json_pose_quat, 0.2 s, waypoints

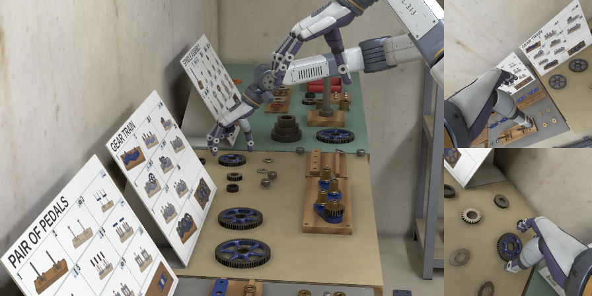R 675 -341 39, 0 0 -100, 96 30 -1, 88, tips 15 -5 124, 23 98 125, 6 99 125, -10 40 66, -21 39 59. L 440 337 417, 0 0 -100, -100 0 0, 96, tips 15 12 123, 21 -106 124, 4 -106 125, -13 -107 122, -28 -104 102. Base. Camera 415 1590 727, 14 -93 -33, -99 -14 -2
{"right": {"position": [0.675, -0.341, 0.039], "rotation": [0.000, -0.593, -0.805, 0.003], "gripper": 0.088, "thumb": [0.015, -0.005, 0.124], "index": [0.023, 0.098, 0.125], "middle": [0.006, 0.099, 0.125], "ring": [-0.010, 0.040, 0.066], "little": [-0.021, 0.039, 0.059]}, "left": {"position": [0.440, 0.337, 0.417], "rotation": [0.000, 0.707, -0.707, 0.000], "gripper": 0.096, "thumb": [0.015, 0.012, 0.123], "index": [0.021, -0.106, 0.124], "middle": [0.004, -0.106, 0.125], "ring": [-0.013, -0.107, 0.122], "little": [-0.028, -0.104, 0.102]}, "base": [0.000, 0.000, 0.000]}

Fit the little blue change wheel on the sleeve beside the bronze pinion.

{"right": {"position": [0.675, -0.340, 0.020]}}
